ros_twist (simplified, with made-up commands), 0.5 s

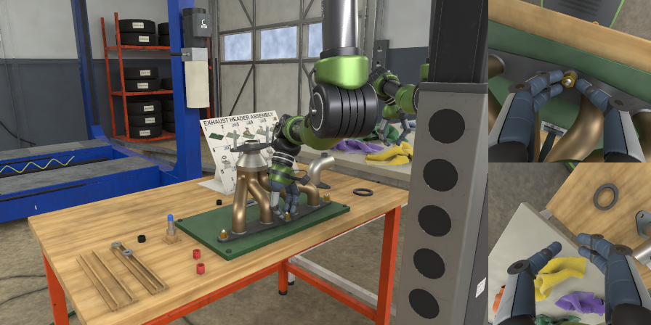R 288 -430 182, 0 -1 -100, 64 77 0, 23, tips 0 -21 145, 12 19 146, -12 20 147. L 288 121 53, 4 -20 -98, -18 96 -20, 19, tips 0 18 145, 12 -18 146, -12 -18 146. Base. Camera -403 813 453, 76 -60 -25, -62 -78 -1

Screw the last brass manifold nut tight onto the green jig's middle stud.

right_twist: {linear: {x: 0.000, y: 0.000, z: 0.000}, angular: {x: 0.00, y: 0.00, z: 0.00}}
right_gripper: {position: 0.023}
right_thumb: {thumb_x: 0.000, thumb_y: 0.000, thumb_z: 0.000}
right_index: {index_x: 0.000, index_y: 0.000, index_z: 0.000}
right_middle: {middle_x: 0.000, middle_y: 0.000, middle_z: 0.000}
left_twist: {linear: {x: -0.004, y: -0.007, z: 0.001}, angular: {x: 0.00, y: 0.00, z: 2.10}}
left_gripper: {position: 0.020}
left_thumb: {thumb_x: 0.000, thumb_y: 0.000, thumb_z: 0.000}
left_index: {index_x: 0.000, index_y: 0.000, index_z: 0.000}
left_middle: {middle_x: 0.000, middle_y: 0.001, middle_z: -0.001}
cmd_vel: {linear: {x: 0.000, y: 0.000}, angular: {z: 0.000}}
